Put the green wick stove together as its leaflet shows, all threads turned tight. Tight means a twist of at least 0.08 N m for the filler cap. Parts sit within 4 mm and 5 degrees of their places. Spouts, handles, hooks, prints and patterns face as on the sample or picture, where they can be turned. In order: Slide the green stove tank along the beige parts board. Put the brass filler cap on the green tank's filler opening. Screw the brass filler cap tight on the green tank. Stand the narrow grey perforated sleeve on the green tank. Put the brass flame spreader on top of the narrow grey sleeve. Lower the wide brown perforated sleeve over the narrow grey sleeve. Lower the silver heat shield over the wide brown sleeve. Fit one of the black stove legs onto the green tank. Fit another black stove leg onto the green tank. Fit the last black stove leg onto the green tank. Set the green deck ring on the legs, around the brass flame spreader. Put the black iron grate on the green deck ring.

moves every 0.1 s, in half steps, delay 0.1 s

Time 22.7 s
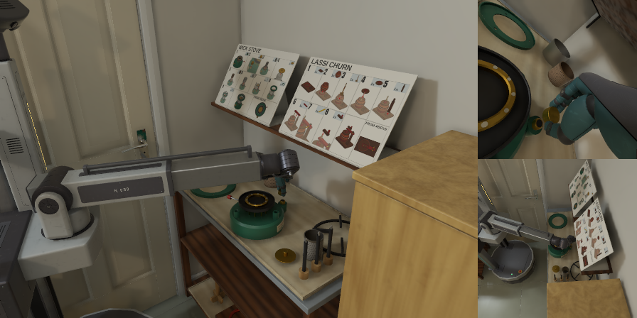C526 R537681549511598514484488598022t515523622i523560622m506560624r492529564l483531556e514634512

R502518498
Rt500516496
R500500500
hold
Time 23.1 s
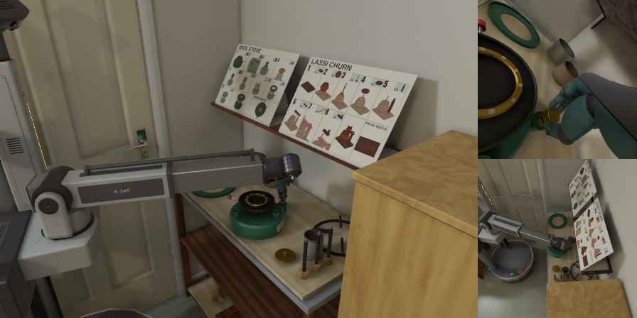C526 R537685549511599513481489598022t514523622i524560622m506560623r492529564l483531556e516637512

hold
R500506498502500496500
R498512496502500492500
R498516496502500492500
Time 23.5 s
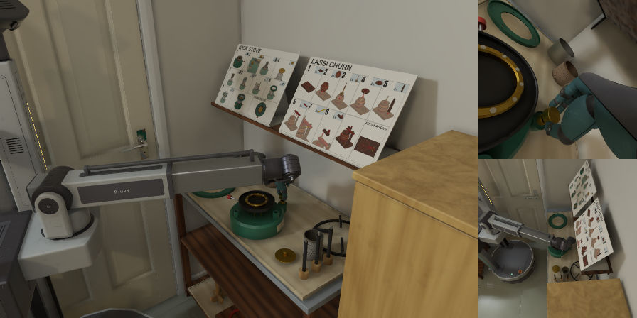C526 R537685549513598514481489598022t514523622i524560622m506560623r492529564l483531556e516637512

R500518498500500494500
R502518498
R500516498
R500510500
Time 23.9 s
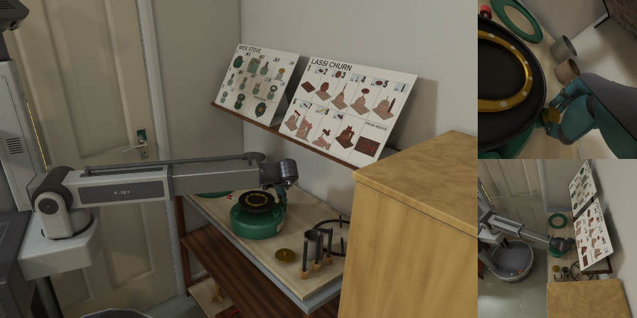C526 R537689548516598514480489597022t514523622i524560622m506560623r492529564l483531556e513640511

hold
hold
R500500498500506500500
R502500500502514500500
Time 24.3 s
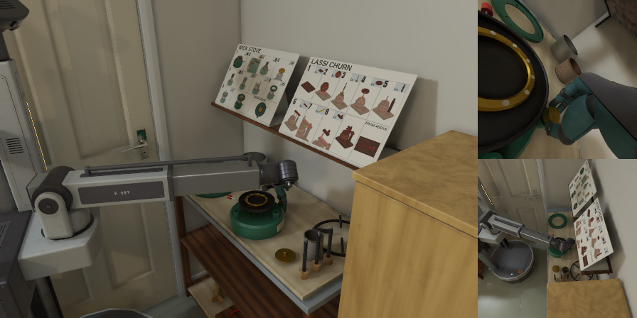C526 R537690548517598514481489598022t514523622i524560622m506560624r492529564l483531556e513642511

R502500500502522500500
R502500500500530500500t502517496i498494499m500490496
R502500500500538500500t502516496
R502500500500542498500
